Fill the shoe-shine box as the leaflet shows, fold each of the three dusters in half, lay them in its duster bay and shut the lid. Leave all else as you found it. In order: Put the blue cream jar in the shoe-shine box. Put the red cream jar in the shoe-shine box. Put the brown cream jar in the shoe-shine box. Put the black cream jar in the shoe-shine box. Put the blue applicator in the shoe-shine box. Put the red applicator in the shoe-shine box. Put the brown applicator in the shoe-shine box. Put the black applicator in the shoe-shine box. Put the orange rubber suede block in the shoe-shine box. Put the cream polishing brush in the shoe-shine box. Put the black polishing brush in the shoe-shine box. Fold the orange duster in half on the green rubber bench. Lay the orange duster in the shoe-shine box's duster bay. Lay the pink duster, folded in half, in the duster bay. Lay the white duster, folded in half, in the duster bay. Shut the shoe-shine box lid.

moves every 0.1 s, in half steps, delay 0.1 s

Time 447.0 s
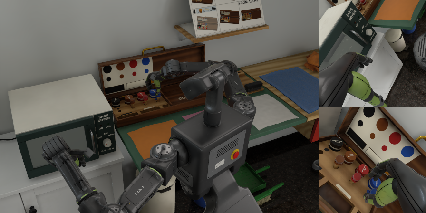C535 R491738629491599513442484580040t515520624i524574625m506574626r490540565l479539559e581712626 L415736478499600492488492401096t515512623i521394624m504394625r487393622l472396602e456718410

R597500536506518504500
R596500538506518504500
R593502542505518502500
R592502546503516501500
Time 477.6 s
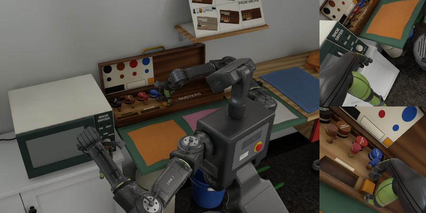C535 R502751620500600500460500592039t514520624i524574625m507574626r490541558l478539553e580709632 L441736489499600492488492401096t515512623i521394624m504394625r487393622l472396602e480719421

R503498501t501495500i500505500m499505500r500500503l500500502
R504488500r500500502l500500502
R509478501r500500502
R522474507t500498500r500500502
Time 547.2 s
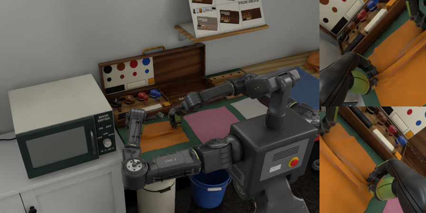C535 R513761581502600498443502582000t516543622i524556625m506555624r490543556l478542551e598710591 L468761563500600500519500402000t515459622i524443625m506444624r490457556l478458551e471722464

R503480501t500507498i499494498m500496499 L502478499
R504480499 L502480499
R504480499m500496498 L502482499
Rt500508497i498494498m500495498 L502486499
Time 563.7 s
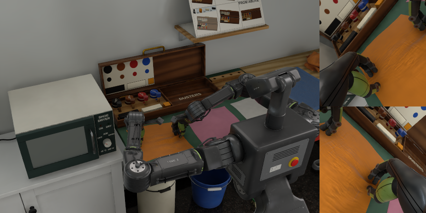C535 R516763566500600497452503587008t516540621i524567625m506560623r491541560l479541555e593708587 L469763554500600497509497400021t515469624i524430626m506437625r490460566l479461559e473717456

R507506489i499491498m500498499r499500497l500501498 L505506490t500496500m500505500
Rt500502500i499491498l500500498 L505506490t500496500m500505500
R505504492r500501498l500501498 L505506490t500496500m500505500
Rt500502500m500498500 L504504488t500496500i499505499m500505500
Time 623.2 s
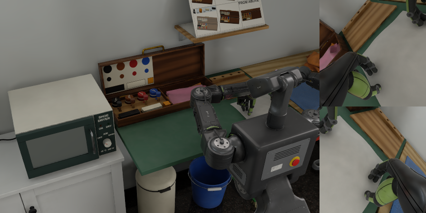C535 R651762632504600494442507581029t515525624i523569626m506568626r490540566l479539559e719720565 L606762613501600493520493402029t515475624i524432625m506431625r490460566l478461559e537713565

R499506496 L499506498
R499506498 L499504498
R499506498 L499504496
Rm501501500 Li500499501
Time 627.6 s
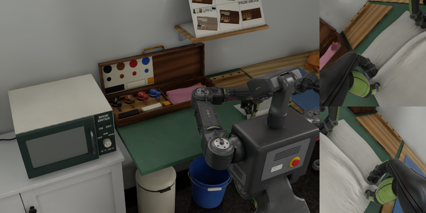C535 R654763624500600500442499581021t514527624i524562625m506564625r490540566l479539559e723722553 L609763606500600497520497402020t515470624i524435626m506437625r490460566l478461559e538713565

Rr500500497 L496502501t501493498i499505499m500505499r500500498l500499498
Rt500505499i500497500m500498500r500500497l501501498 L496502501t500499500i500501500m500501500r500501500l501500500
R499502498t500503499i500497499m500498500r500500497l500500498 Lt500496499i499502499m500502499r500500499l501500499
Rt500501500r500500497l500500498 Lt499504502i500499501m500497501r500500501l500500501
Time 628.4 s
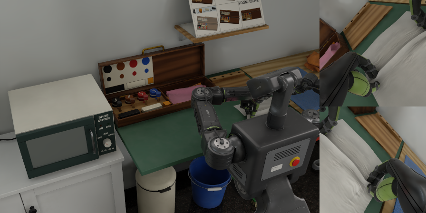C535 R654763624499600501442499581003t516540622i523557624m506557624r490540558l479540553e723722553 L609763606501600497520497402015t515469625i523439625m506439625r490460566l479461560e538713565

Rt500497501r499502501l500500501
Rt500497501m500500501r500501502l500500502 Li501498500
R500504496t500501500i500499500m500499500r500500503l501499503 Lt500495500i501504500m500504500
R502504495t500506498i500497499m500497499r500500501l501500501 Li500504500
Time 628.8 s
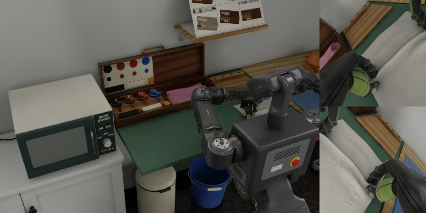C535 R654763624499600501442499581005t516538623i523557625m506558624r490542560l478540554e723722553 L609763606501600497520497402015t515468624i524439625m506439625r490460566l479461560e538713565

R503504492t501509497i499494499m500495498r500501498l500501499 Lt500495500i500504500m500504500
R503504490t501508497i499494498l500501498 Lt500495500i499506500m500504500
R503504490t501506498m500496499r500501497l500501498 Lm500504500
Rt501506498i499493498r500501497l500501498 Lt500495500i500501500m500505500
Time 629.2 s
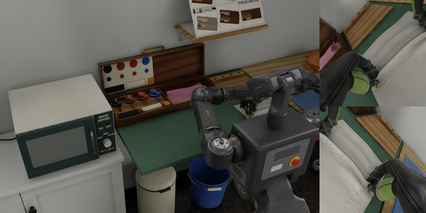C535 R654763624499600501442498581000t516542622i523558625m506556624r490542559l478541554e724722552 L609763607501600497520497402006t515463625i524442626m506444625r490460566l479461560e538713565

R502504495499500498500l500501498 Lt500494500i500500499m500505500
Rm499496498 Lt500492499m500506499
Rt501507498m499495498 Lt500492499m500502499
Lt500493499i500502500m500502499
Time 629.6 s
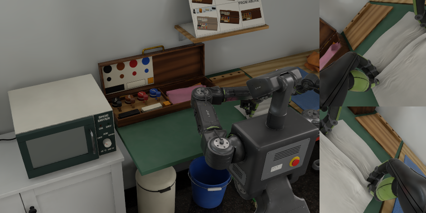C535 R654763624499600502442498581000t516542622i524557625m506556624r490543556l478542551e724722552 L609763607501600497520497402001t515460625i524441626m507446626r490460566l479461560e538713565

L500504496500500500500t501492497i499505499m499505498l500500499
Ri499492498 Lt501487495i498508498m499508497r500500497l500500497
Ri499492497 Lt501481493i498511496m499512495l501500497
Rt501508497 Li498510497r500500497
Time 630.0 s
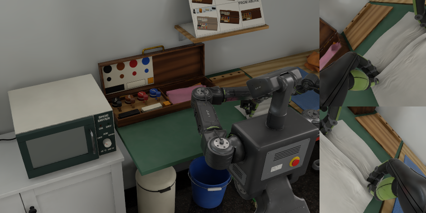C535 R654763624499600502442498581000t515543622i524558626m506556625r490543556l478542551e724722552 L609763607501600498520498402000t515459625i524442626m506446626r490460565l479461559e538713565

Lr500500497l501499498
Ll501500498
Lr500500497l500500498
Lr500500497l500500498
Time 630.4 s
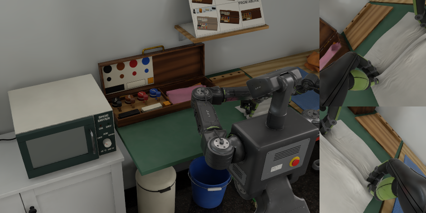C535 R654763624499600502442498581000t515543622i524557625m506556625r490543556l478542551e724722552 L609763607500600498520498402000t515459625i524444626m507446626r490460561l479460555e538713565

Ll500500498
R500502496 L500500496r500499497l500499498
R500494496 L500492496l500499498
R500486496m500494497 L499484496
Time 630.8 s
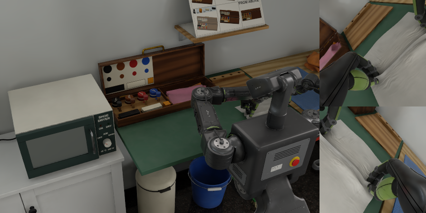C535 R654763623500600501442499581000t515543622i524557625m506556625r490543556l478542551e724722552 L609763607500600497520497402000t515459626i524444626m507446626r490460558l479460552e538713565

R499480498 L497480499r500499499l500499499
R497476499 L497478499
R497474499 L496476500r499498499
R498474501 L498474501
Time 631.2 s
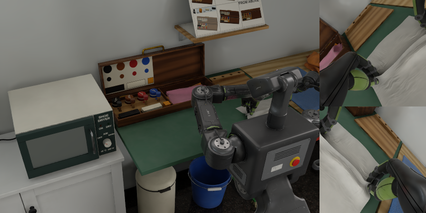C535 R654759623500600501442499581000t516543622i524557625m507556625r490543556l478542551e724722552 L609759607500600497520497402000t515459626i524444626m507446627r490459556l478459551e538712565

R498474501 L498474501e503478497
R498474501 L497476499e507466495
R498476501 L497476499e504466494
R498478501 L498478501e505478496
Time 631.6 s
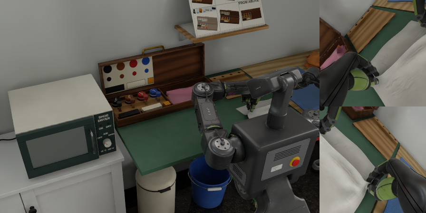C535 R654753624500600501442499581000t516543622i524557625m507556625r490543556l478542551e723721554 L609753607500600497520497402000t515459626i524444626m507446627r490458556l478459551e538705564

R497488499
hold
hold
hold
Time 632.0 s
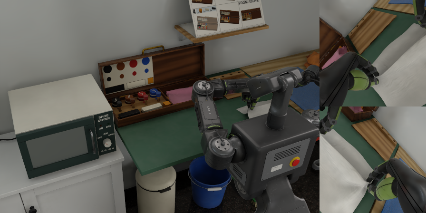C535 R654752624500600501442499581000t516543622i524557625m507556625r490543556l478542551e723721555 L609752607501600497520497402000t515459626i524444626m507446627r490458556l478459551e538704564

hold
hold
R497484499 L497484497e505478496
R498466501500502500500 L497466497e505458490
R496450501 L497450499503502501500e504456488
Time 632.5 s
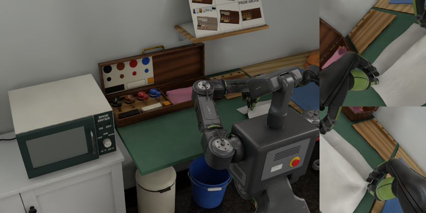C535 R654751624500600501442499581000t516543622i524557625m507556625r490543556l478542551e723721555 L609751607500600497520497402000t515459626i524444626m507446627r490458556l478459551e538702563

R496440501498502501500 L497442499e507452485
R494434500497502499500 L497436499502502499500e506444481
R494436500 L495436498502502499500e504442477
R485442501 L486442497e500448477
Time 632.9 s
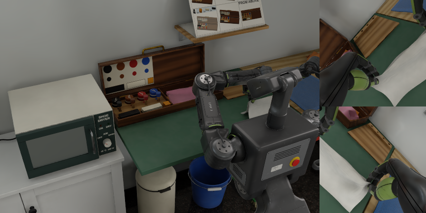C535 R654740624500600500443500582000t516543622i524557625m507556625r490543556l478542551e721720560 L609740607500600498519498402000t515459626i524444626m507446627r490458556l478459551e539692560

R478452500500502500500 L477452496e490462480
R468460499 L466462496502502499500
R457468499 L457470495
R447478496 L447480495
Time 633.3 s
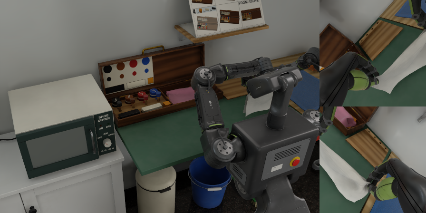C535 R649728625500600500444500583000t516543622i524557625m507556625r490543556l478542551e716716570 L603728607500600500517500401000t515459626i524444626m507446626r490458556l478459551e533683555

R440486495 L440486495
R438488494 L438490494
R436490494 L436490494501498502500
R436490494 L436488494
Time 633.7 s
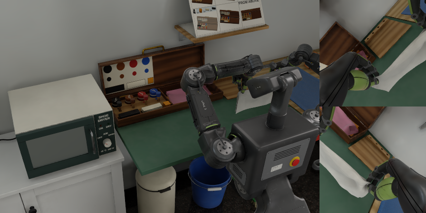C535 R636726624500600500444500583000t516543622i524557625m507556625r490543556l478542551e709713579 L591726606500600500517500402000t515459626i524444626m507446626r490458556l478459551e522683552

R438490494500498500500 L438488494
R438488494 L437488492e451498474
R438488494e462478534 L437490492
R436488494e459476533 L437488492
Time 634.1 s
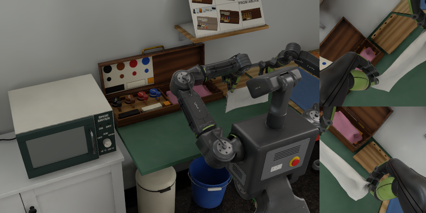C535 R624724624500600499443501582000t516543622i524557625m507556625r490543556l478542551e703711586 L579724605500600500518500402000t515459626i524444626m507446626r490458556l478459551e513683548

R436488494503500501500e458478531 L438488494e452520480
R438490494 L438490494
R438490494 L436490494
R438488494 L437488492
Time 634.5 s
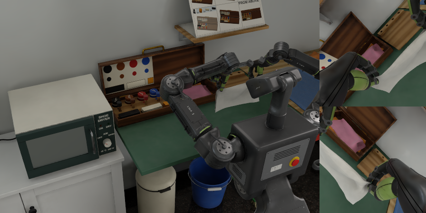C535 R609722623500600500443500582000t516543622i524557625m507556625r490543556l478542551e691705594 L564722605500600500518500402000t515459626i524444626m507446626r490458556l478459551e501687541

R438488494 L437488492
R438488494 L438488494503498501500
R438490494 L438490496
R440492499503498501500 L440492499
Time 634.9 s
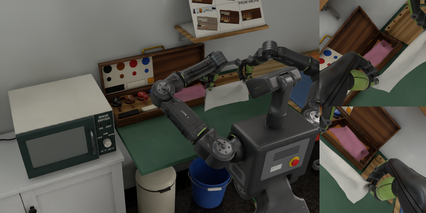C535 R597720622500600500443500582000t516543622i524557625m507556625r490543556l478542551e682702599 L552720604500600501519501402000t515459626i524444626m507446626r490458556l478459551e494688537

R443492507 L442492505
R448494515 L446494514e480508480
R452498525503500501500 L451496523503500501500e486506486
R455500534503500503500 L454496532
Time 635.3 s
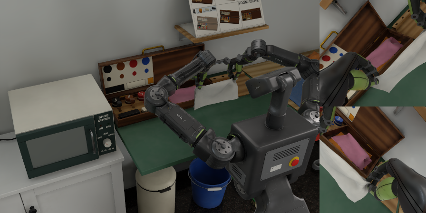C535 R584719625500600501442499582000t516543622i524557625m507556625r490543556l478542551e668699603 L538719606499600502519502402000t515459626i524444626m507446626r490458556l478459551e488691531

R459500539503500503500 L457498540504500500500
R461500545 L459500545
R462502547503500503500 L459502545504500500500
R462502547505500502500 L461502545
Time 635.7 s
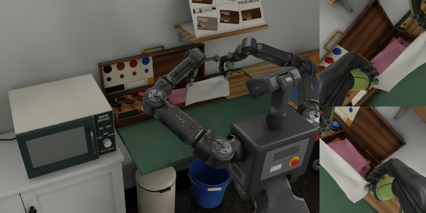C535 R576719633498600502442497582000t516543622i524557625m507556625r490543556l478542551e662699605 L530719614499600503519504402000t515459626i524444626m507446626r490458556l478459551e488693532

R465500543 L463502544504500500500
R472498534i498493498 L470500535
R481500522503500503500 L479498523503500501500
R491498510 L491498510
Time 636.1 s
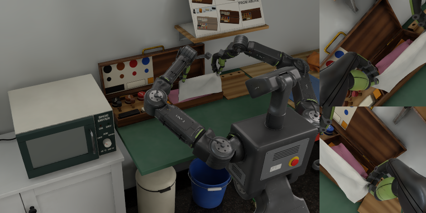C535 R568720643498600504442496581000t516543622i524556625m507556625r490543556l478542551e654700606 L522720624499600506519506402000t515459626i524444626m507446626r490457556l478459551e489696535

hold
hold
hold
hold
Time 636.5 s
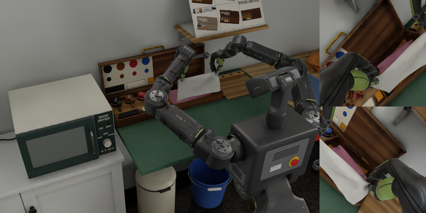C535 R566720644496600505442494581000t515542622i523556625m507556625r490543556l478542551e653700606 L521720626499600506519506402000t515459626i524444626m507446626r490457556l478459551e489696535

hold
hold
R504500499
hold
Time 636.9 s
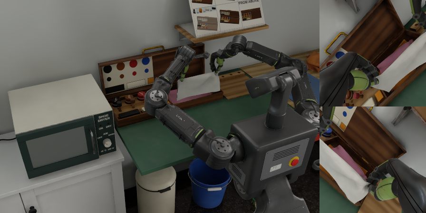C535 R566720644496600505442494581000t515542622i523556625m507556625r490543556l478542551e653700606 L521720626499600506519506402000t515459626i524444626m507446626r490457556l478459551e489696535

hold
hold
hold
hold
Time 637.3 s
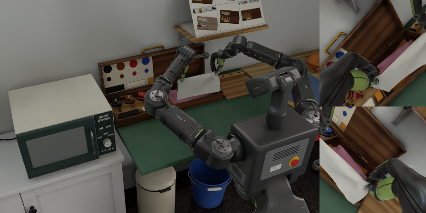C535 R567720644496600505442494581000t515542622i523556625m507556625r490543556l478542551e653700606 L521720626499600506519506402000t515459626i524444626m507446626r490457556l478459551e489696535

hold
hold
hold
hold
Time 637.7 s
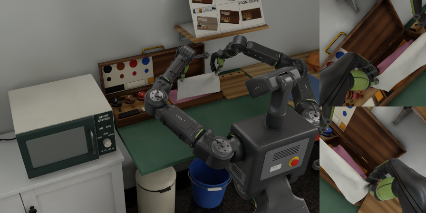C535 R567720644496600505442494581000t515542622i523556625m507556625r490543556l478542551e653700606 L521720626499600506519506402000t515459626i524444626m507446626r490457556l478459551e489696535

hold
hold
hold
hold
hold
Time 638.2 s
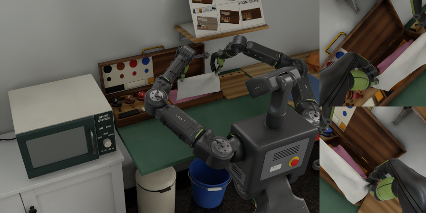C535 R567720644496600505442494581000t515542622i523556625m507556625r490543556l478542551e653700606 L521720626499600506519506402000t515459626i524444626m507446626r490458556l478459551e489696535

hold
R498502501 L501502502
R496508506 L498510507
R494516513 L496518512e501506504
R491520516 L495522515e502508506
R491522516503500501500 L496524517e503512507
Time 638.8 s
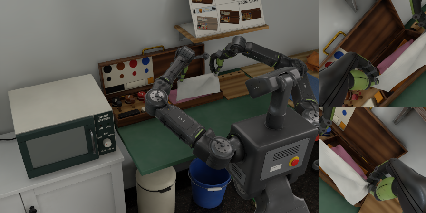C535 R566723646496600505442494581000t515542622i523556625m507556625r490543556l478542551e652702607 L520723628499600506519506402000t515459626i524444626m507446626r490457556l478459551e489697536

R492524514 L496526517503500501500e504512511
R492524514 L495524515
R492524514503500501500 L494524513503500501500
R492524514503500503500 L492524514503500501500
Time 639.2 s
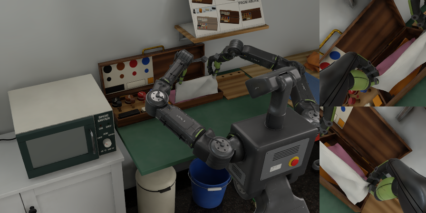C535 R564728650496600506442493581000t515542622i523556625m507556625r490543556l478542551e651704607 L519728631498600507519507402000t515459626i524444626m507446626r490457556l478459551e490699538

R495524515 L493524515504500500500
R494522517503500503500 L493524515
R493522515 L493522515504500500500
R493522515503500503500 L491522516
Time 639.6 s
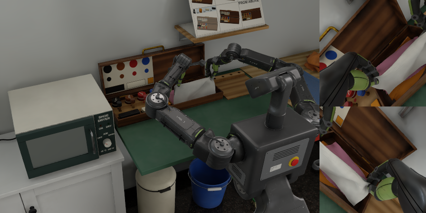C535 R562733653494600508442490581000t515542622i523556625m507556625r490543556l478542551e650707608 L518733635498600509519509402000t515459626i524444626m507446626r490457556l478459551e490703539

R491520516 L492522518504500500500
R492520518505500502500 L492522518504500500500
R492520518 L492522518504500500500
R492520518503502503500 L492520518504500500500
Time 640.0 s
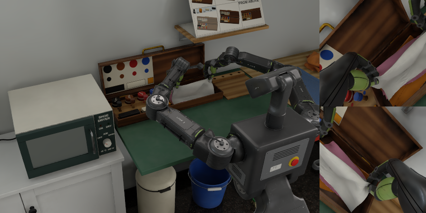C535 R560739658492599511443487581000t515542622i523556625m507556625r490543556l478542551e648711608 L515739640498599512519512403000t515459626i524444626m507446626r490457556l478459551e490707541

R492520518503500503500 L492520518505500502500
R492520518505500502500 L492520518505500502500
R492518518 L492520518504500500500
R492518518503500503500 L492520518504500500500
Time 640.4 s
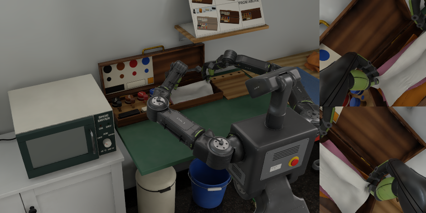C535 R558744663491599513443484581000t515542622i523556625m507556625r490543556l478542551e646713609 L514744645497599515519515403000t515459626i524444626m507446626r490457556l478459551e491710543

R493520520503500503500 L492518518504500500500
R493520520505500502500 L492520518504500500500
R492520518505500502500 L491520521505500502500
R492520518503500503500 L491520521505500502500
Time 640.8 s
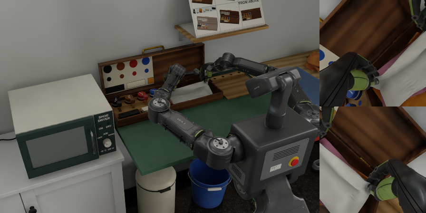C535 R556748668489598515443481580000t515542622i523556625m507556625r490543556l478542551e644716609 L511749649497598518519518403000t515459626i524444626m507446626r490457556l478459551e493713545

R492518518503500503500 L492520518504500500500
R492518518505500502500 L492520518506500500500e510508509
R492518518505500502500e487510499 L492516518507500502500e510506509
R494514513503500503500 L492512514e509510507
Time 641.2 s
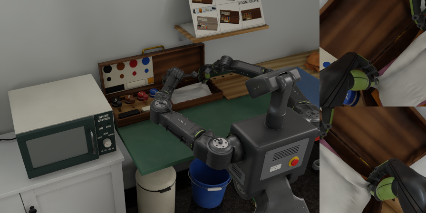C535 R554753672487598518444478580000t515542622i523556625m507556625r490543556l478542551e641719609 L509754654496598522518522404000t515459626i524444626m507447626r490457556l478459551e495716546

R497504510503500503500 L497508510504500500500
R499506503
hold
L499496498
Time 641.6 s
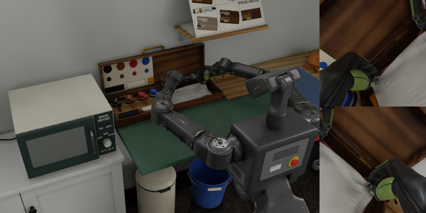C535 R553755674486597519444476579000t515542622i523556625m507556624r490543556l478542551e641720609 L509756656496597524518524405000t515459626i524444626m507446626r490457556l478459551e495717547

hold
hold
Rm499495498
Rt501503499i500497499m499498499r500499502l501499501 L500498496t501488496i499504498m499506497r500500502l500500501
Rt500494501i500503500m500504500r500496504l500499503 L502498495t501501498i500497499m500497498r500501503l500501503
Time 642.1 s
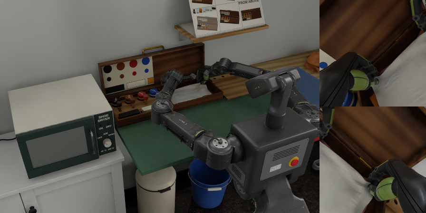C535 R553755674486597519444476579000t515542622i523556625m506556625r490543556l478542551e641720609 L509756656495597524518524405000t515459626i524444626m507446626r490457556l478459551e495717547

Rt500488502i500507500m500508501r500498508l500498504 Lt500510499i500493500m500490499r500502508l501502507
R503498497t500487502i500509500m500508501r500499507l501498507 Lt500512499i500492500m500490499r500501505l501502506
Rt500492501i500506500 Lm500492500
R501498497i500502500r500500502 Lt500504500i500498500m500497500r500500502l500500502
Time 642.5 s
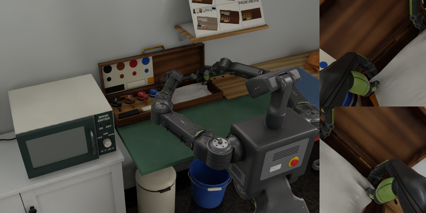C535 R553755674486597519444476579018t515531624i523563625m506563625r490540564l479539557e641720609 L509756656495597524518524405016t515468624i524437625m506437625r490459563l479461558e495717547

Rr500500501l500500501 Lr500501503
Lm500501500r500500502
Lr500500502
R500498496 Lr500500501
L500496496
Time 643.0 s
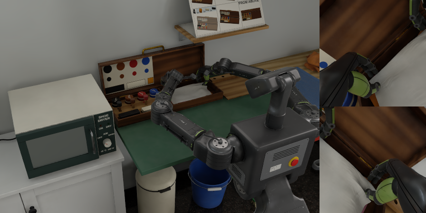C535 R553755674486597519444476579020t515530624i523564625m506564625r490540566l479539559e641720609 L509756656495597524518524405019t515470624i524436625m506436625r490460566l478461559e495717547

hold
L501498497
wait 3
R503486497 L502488495498500501500
R506474493499500498500 L502478493
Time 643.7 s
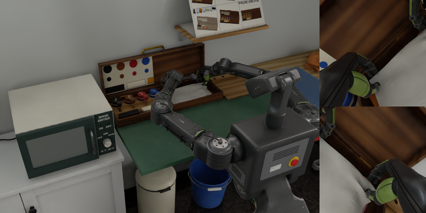C535 R553755674486597519444476579020t515530624i523564625m506564625r490540566l479539559e641720609 L509756656495597524518524405019t515470624i524436625m506436625r490460566l478461559e495717547

R508462486 L505468490497500499500
R509462479497500499500 L505466485
R514468469495500498500 L508468482497500499500
R517478461 L510474475496500500500
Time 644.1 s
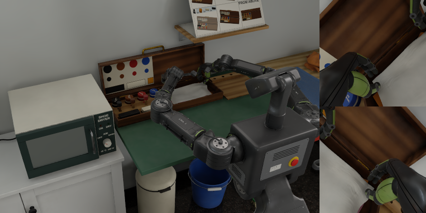C535 R555748671487598518444478580020t515529624i523564625m506564625r490540566l479539559e644716609 L509750654496597522519522404019t515470624i524436625m506436625r490460566l478461559e494713546

R520484456497500497500 L514478469496500500500
R520484456494502496500 L515480466496500500500
R519484454 L515482466493500498500
R519484454495500498500 L515484466493500498500
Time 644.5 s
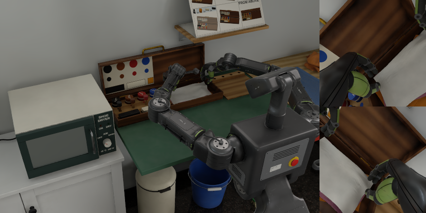C535 R558745663489598515444481580020t515529624i523564625m506564625r490540566l479539559e649714609 L512746648496598519518520404019t515470624i524436625m506436625r490460566l478461559e492711543

R520484456 L515482466496500500500
R519484459497500497500 L515482466496500500500
R514488465497500497500 L511486472495500498500
R510490475497500497500 L508490482
